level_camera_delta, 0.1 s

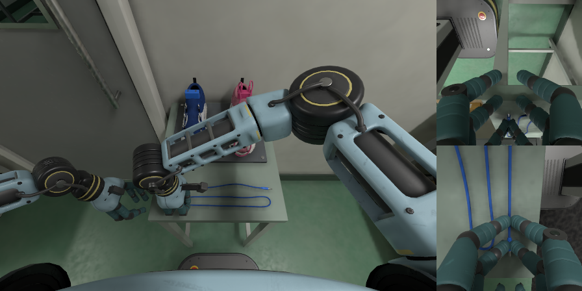R -104 528 162, 9 100 0, -1 0 -100, 0, tips 18 -5 132, 19 8 132, -19 7 132, -19 -6 132. L -234 546 162, 44 90 0, 0 0 100, 17, tips 19 17 131, 19 -17 131, -19 -16 131, -19 17 131. Base. Head 0 55. Camera 1370, 0 83 56, 100 0 0

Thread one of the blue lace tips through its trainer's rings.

R500503500500500500501t500502499i500498498m500496498r500505498 L502503500500500500500t500500500i500500500m500499500r500500500 B500500500
